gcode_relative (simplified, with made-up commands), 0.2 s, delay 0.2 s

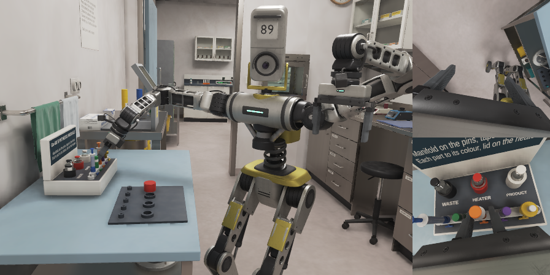R 503 -466 909, 45 -37 -81, -63 -77 0, 33. L 325 397 1119, 0 0 -100, 0 -100 0, 110. Base. Camera 1135 681 1268, -72 -66 -21, -68 74 3

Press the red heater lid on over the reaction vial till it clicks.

T1 G91 G1 X-16.3 Y24.7 Z12.3 A0.9 B1.2 C1.3 S32.9
